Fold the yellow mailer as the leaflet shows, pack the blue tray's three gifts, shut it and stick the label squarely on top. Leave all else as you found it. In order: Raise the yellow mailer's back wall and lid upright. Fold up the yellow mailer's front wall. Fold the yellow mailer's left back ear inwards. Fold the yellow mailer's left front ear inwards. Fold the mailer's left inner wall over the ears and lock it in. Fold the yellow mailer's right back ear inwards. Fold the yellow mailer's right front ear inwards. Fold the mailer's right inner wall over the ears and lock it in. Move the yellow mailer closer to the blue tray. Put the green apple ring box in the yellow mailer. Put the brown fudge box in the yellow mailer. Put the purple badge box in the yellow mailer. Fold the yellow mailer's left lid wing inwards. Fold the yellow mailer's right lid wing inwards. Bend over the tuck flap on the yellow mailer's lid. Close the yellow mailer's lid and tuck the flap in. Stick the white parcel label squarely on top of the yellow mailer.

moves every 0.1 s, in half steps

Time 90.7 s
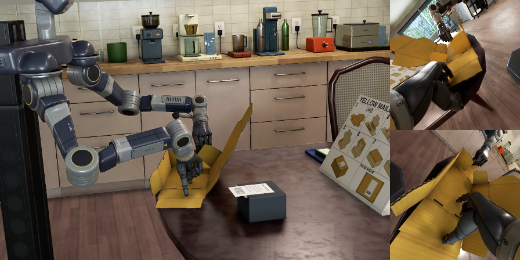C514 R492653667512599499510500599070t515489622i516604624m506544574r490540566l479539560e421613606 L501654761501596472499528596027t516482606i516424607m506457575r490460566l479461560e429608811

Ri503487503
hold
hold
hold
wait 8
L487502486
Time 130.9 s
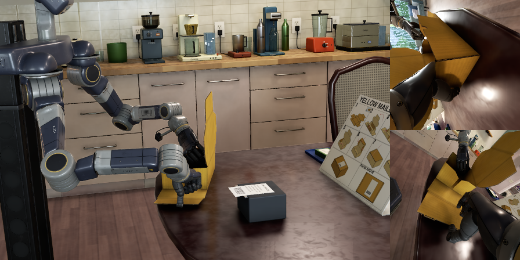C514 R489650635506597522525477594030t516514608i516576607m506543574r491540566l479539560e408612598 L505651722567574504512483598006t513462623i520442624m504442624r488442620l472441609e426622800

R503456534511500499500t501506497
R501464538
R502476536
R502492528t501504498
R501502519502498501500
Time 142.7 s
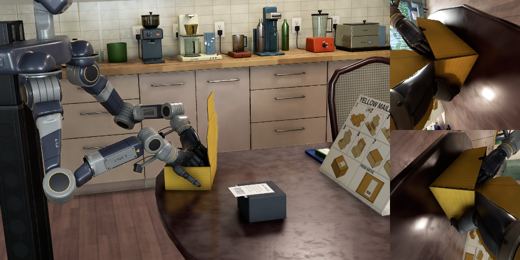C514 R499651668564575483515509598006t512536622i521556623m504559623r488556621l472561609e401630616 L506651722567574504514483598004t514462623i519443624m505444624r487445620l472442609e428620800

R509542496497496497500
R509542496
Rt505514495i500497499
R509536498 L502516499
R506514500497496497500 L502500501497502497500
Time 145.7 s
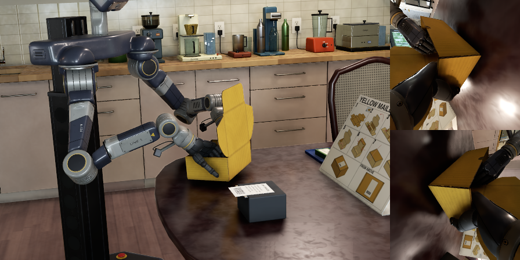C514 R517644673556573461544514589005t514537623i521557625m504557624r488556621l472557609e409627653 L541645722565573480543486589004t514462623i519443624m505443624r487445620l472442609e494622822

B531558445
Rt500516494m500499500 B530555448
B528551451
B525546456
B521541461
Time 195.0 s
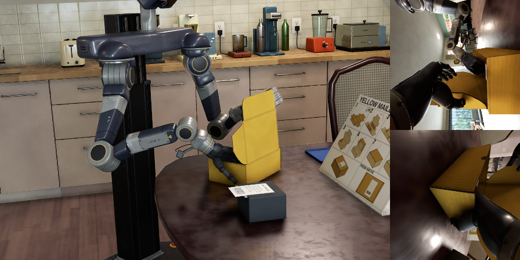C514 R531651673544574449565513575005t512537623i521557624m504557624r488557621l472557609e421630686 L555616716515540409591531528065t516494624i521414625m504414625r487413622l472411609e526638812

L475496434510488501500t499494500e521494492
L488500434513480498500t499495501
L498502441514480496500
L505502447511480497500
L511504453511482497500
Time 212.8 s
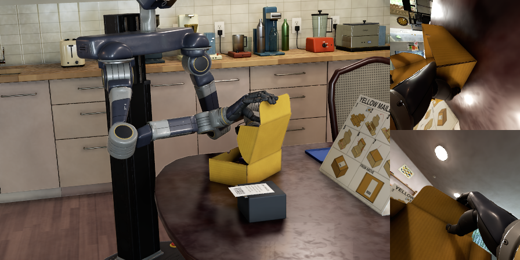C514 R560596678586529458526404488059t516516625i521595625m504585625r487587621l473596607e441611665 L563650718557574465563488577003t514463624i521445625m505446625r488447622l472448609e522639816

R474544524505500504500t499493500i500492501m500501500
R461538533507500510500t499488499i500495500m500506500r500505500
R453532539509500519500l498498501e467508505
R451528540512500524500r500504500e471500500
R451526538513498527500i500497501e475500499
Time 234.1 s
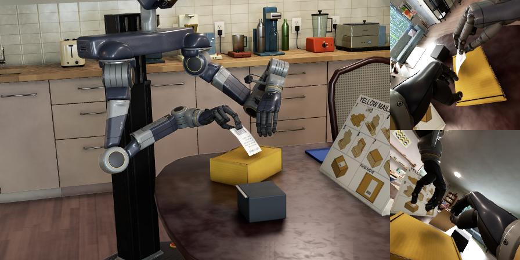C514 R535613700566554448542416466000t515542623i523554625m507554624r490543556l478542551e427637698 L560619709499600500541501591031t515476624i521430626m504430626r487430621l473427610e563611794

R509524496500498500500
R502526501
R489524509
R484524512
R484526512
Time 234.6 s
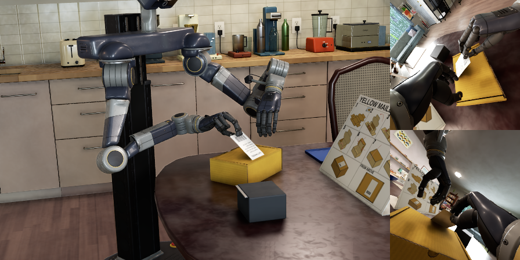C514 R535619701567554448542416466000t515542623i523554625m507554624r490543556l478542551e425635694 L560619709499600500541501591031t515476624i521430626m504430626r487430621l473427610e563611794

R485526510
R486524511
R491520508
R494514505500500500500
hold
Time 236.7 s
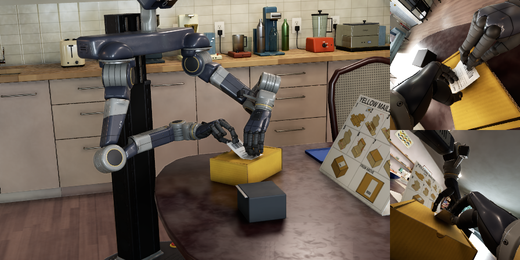C514 R532626703567554448542416467000t515542623i523554625m507554624r490543556l478542551e425633691 L549632697507599511555487582031t515476624i521431625m504431625r487430621l473427610e561608781

Rt499504499i500497499m499497499
Rt500501500i500499500m500499500 Li500497501
Rt500499500i500501500m500501500
Rt500498500i500502500m500502500
Rt500497500i500504500m500504500 Lm501498501
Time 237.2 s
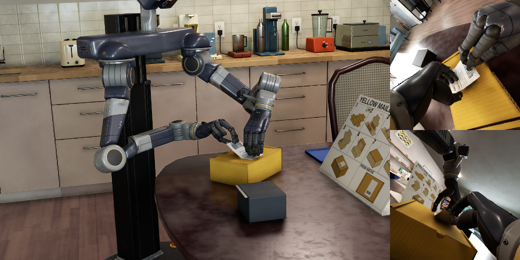C514 R532626703567554448542416466000t515540624i523555625m506555624r490543556l478542551e425633691 L549632697506599511555487582031t515476624i521431625m504430625r487430621l473427610e561608781

Rt500495500i500505500m500505500 Li500496501
Rt500488500i500509500m500509500r500498504l500498503
Rt500487500i500508500r500499503l500499503
Rt500489500m500505501r500498506l501498505
Rt500493500r500499504l501499503 Li501496501m500498501
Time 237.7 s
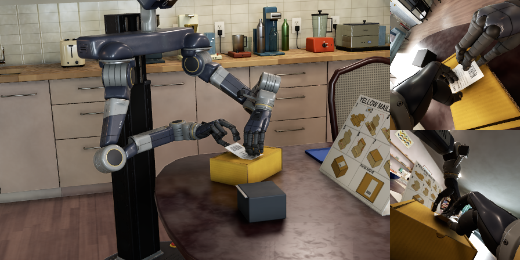C514 R532626703567554448542416467025t515525624i523565625m506565625r490541561l478540555e425633691 L549632697507599511555487582031t515476624i521431625m505430625r487430621l473427610e561608781

Rr500500504
Rt499499500r500500502l500500502
Rt499501500r500500502 Li500495501m499498501
Rt499502500r500500502l500500502
R495498503t499503500r500500502
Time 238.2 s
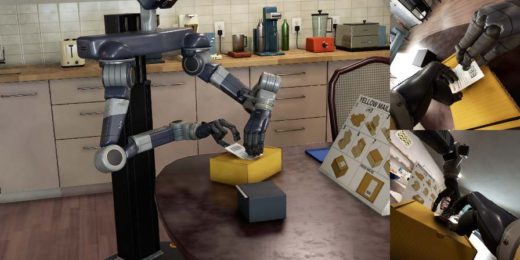C514 R532626703567554448542416467027t515524624i523566625m506566625r490541565l478540558e425633691 L549632697507599511555487582031t515476624i521431625m504430625r487430621l473427610e561608781

R490498505t500503500r500499501l501500501 Li501495501
R485498508t499503500r500499501l501500501
R479496515t499503500
R472496517
R467492507t500502500 L501502502
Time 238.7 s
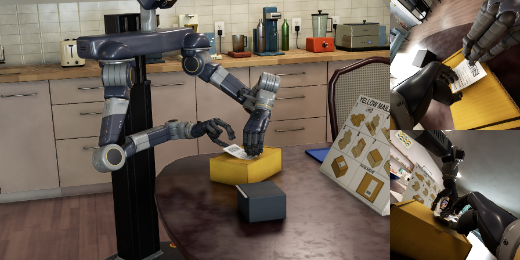C514 R527625706567553448542416467023t514528624i523566625m506566625r490540566l479540559e424632689 L549632697506599511556487582032t515476624i522429626m504430625r487430621l473427610e561608781

R468488497t501500500e483484478 L501498502
R480492496e478494496 Li499498500
Re479506515 L499498502
R498498501e479510523 Li499500500
R493494490501498502500t500492500i500508500m500508500e479496500 L499490502i500502500m501500500
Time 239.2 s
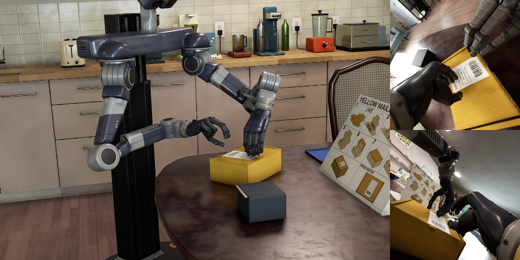C514 R523624705567554448542416467023t515528624i523566625m506566625r490540566l479540559e419631689 L549631697507599512555487582034t515476624i521427626m504429626r487430621l473427610e561608781

R482484468505492510500t500484500i500516500m500516500e471470463 L499472502i500503499m500501500
R480478455508486517500t500478500i500523500m500523500e462454445 L488466507
R484480454512484524500t500475500i500525500m500525500e460450451 L465482521m500501499
R489484453513482529500t500475499i500522500m500525500e459444455 L454498528
R488484442513480529500e452426444 L461508526
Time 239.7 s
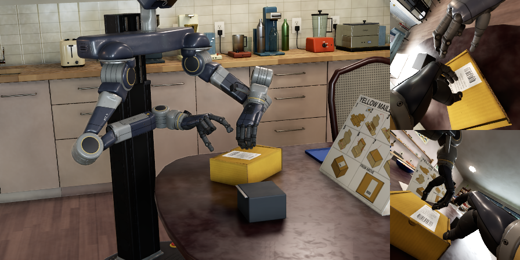C514 R519620692560571463563430467094t515493624i524602625m507602626r490540566l479540559e409620677 L543627701507599512555487582032t515476624i521430625m504430625r487430621l473427610e562608782

R485484429514480529500i500507499 L474516517
R484486425514480529500 L490520507
R483486428514480529500t500499500 L498520501
R484488433514480529500 L499522502
R486488440514480529500e479326471 L499518504
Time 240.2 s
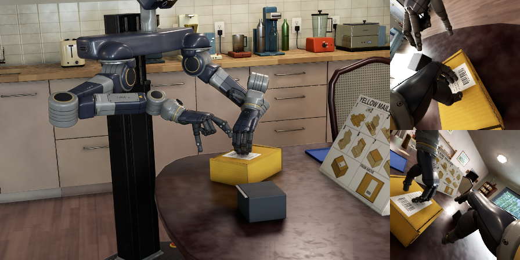C514 R514617673543589484585454474096t515488623i523605625m506606626r490540566l479540559e397582661 L540632702507599511555487582031t515476624i521430625m504431624r487430621l473427610e560612784

R487490446513482527500e499330489 L499510504
R491488458511488520500e513358500 L501502504i500500501
R496492478 L501482504m500499501
L496468507i501500501
R498500501 L483468514
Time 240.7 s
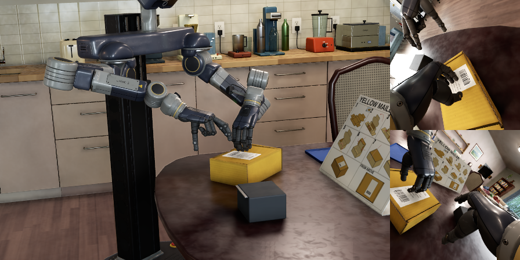C514 R513615666533594492591466478096t515488623i523605625m506606626r490540566l479540559e397554660 L540628703507599512555487582032t515476624i521430626m504430625r487430621l473427610e560611784

L472482523
L467496528
L472510525
L483518514
L494524507
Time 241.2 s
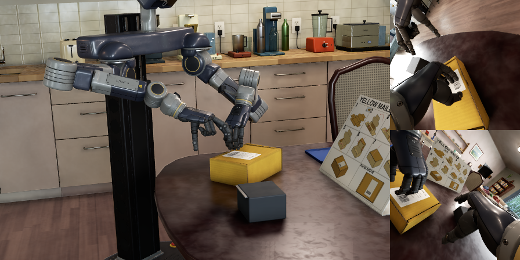C514 R512615666533594492591466478096t515488623i523605625m506606626r490540566l479540559e397555660 L533629708507599512555486582032t515476624i522430626m504430625r487430621l473427610e558614786

R499500502500498500500 L499524502
L499520502
R499498502500500500500 L499510502
Li499499500
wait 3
Li500498500
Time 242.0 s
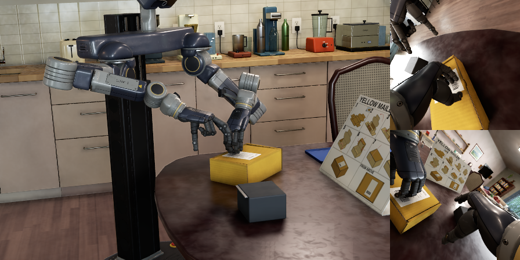C514 R512615666533594493591466478096t515488623i523605625m506606626r490540566l479540559e397554660 L533632708507599511556487582031t515476624i521431625m504431625r487430621l473427610e557616788

R503500505
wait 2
Lm500498501
hold
Li500498501
Li500497501m500498502
L501496502
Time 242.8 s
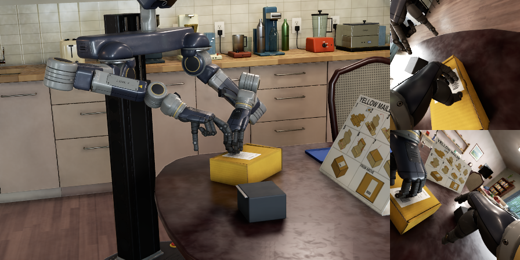C514 R513615666533594493591466478096t515488623i523605625m506606626r490540566l479540559e398555660 L533632708507599511556487582032t515476624i521430625m504430625r487430621l473427610e557616788

L501474502e515482492
L513456514498498501500t500508500i500492500m500490500r500492500l500492500e520480504
L532454541491498504500t500516500i500485499m500484499r500483500l500484500
L552460563485496508500t500523500i500479499m500482499r500481501l500480497
L567464578482494511500t501523500i500476499m500477499r500480500l500481494
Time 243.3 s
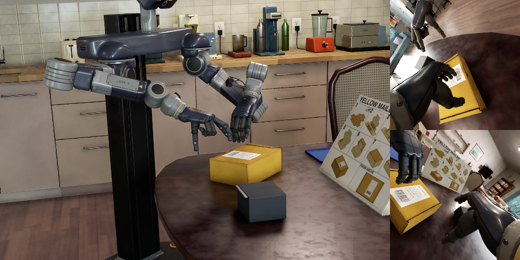C514 R513615666533594493591466478096t515488623i523605625m506606626r490540566l479540559e398555660 L542622717502600503554496584071t515496625i521409625m504411626r487411622l473408608e559616794

L572468583482494511500t500520499m500480500r500482500l500486494
L573470586482494511500t500512498
L572470583482494511500i500496499r500492500l499495497
L567472578484494512500l499497498e492500564
L551478561487496509500t500501500e502486559
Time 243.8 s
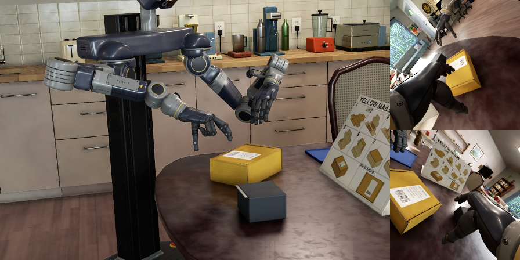C514 R513615666533594493591466478096t515488623i523605625m506606626r490540566l479540559e398555660 L561614738491599486548516586096t515512623i521394624m504394626r487394622l473399604e555620814

L527488531e503488532
hold
hold
hold
L498500501
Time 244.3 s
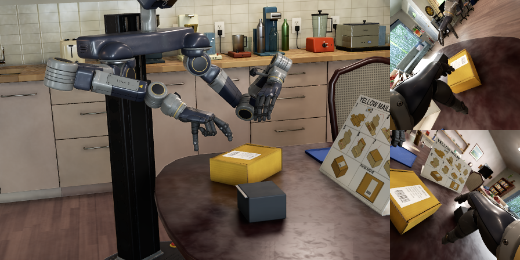C514 R513615666533594493592466478096t515488623i523605625m506606626r490540566l479540559e398555660 L562613740491598485548518586096t515512623i521394624m504394626r487393622l473399604e555619818

hold
hold
hold
hold
hold
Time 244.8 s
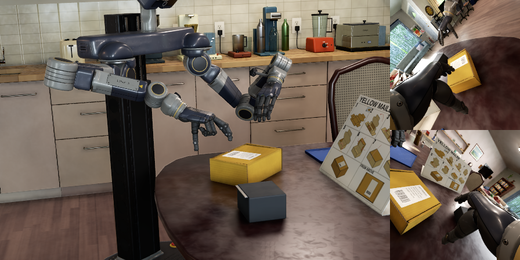C514 R513615666533594493592466478096t515488623i523605625m506606626r490540566l479540559e398555660 L562613740491598485548518586096t515512623i521394624m504394626r487393622l473399604e555619818

hold
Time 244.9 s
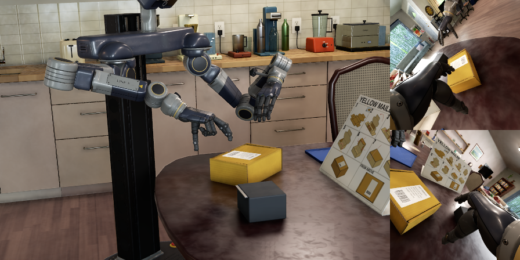C514 R513615666533594493592466478096t515488623i523605625m506606626r490540566l479540559e398555660 L562613740491598485548518586096t515512623i521394624m504394626r487393622l473399604e555619818

hold
hold
hold
hold
hold
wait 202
done
